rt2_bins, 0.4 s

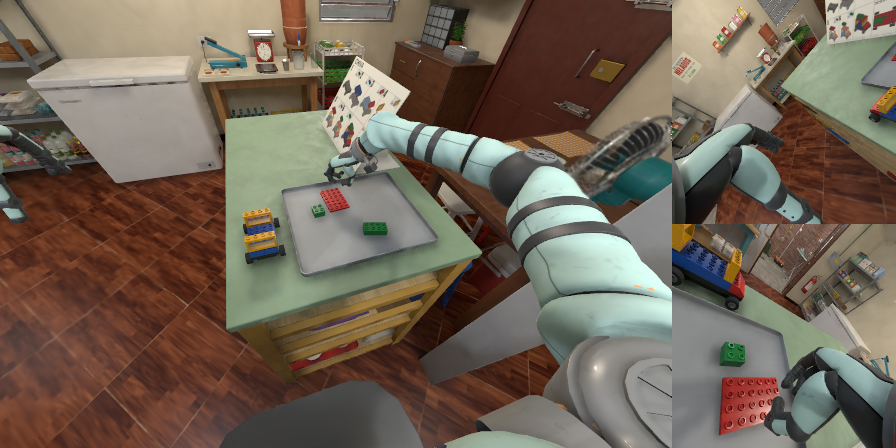R 642 -196 70, 0 0 -100, 63 78 0, 6, tips 15 25 90, 15 52 91, 5 36 62. L 475 279 277, 0 0 -100, -100 0 0, 81, tips 13 10 103, 18 -89 104, 3 -89 105. Base. Head -17 41. Camera 143 -24 482, 63 -22 -74, -28 -96 4

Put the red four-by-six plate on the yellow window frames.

0 128 128 122 128 128 128 233 128 128 128 128 128 128 128 128 128 128 128 128 128 128 128 0 128 128 128 128 128 128 128 128 128 128 128 128 128 128
